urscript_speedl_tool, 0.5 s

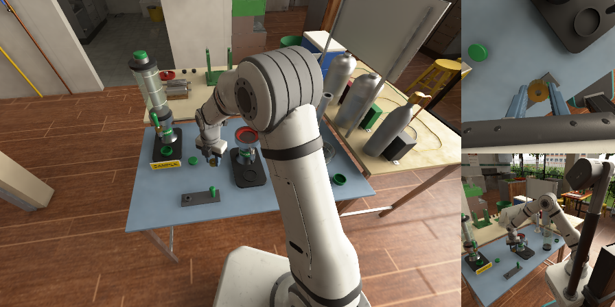R -71 616 482, 0 100 -1, 89 0 -45, 32. Base. Camera 1544, 0 76 65, 100 0 0

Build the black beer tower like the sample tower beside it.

speedl(in_tool([0.135, 0.131, -0.098, 0.00, 0.00, -0.57]), a=5)
rq_move(254)
set_base([0.000, 0.000, 0.000])
